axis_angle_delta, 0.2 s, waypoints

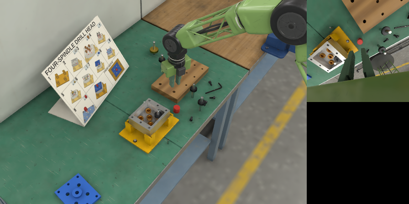R 874 -105 155, 0 0 -100, -48 -87 0, 19. Base. Camera 445 810 1202, 33 -57 -75, -86 -50 0

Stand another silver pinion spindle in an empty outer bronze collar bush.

position: 2.9 -3.4 0.0; rotation: -0.07 0.35 -0.93 0.2; gripper: 2.6
base: 0.0 0.0 0.0
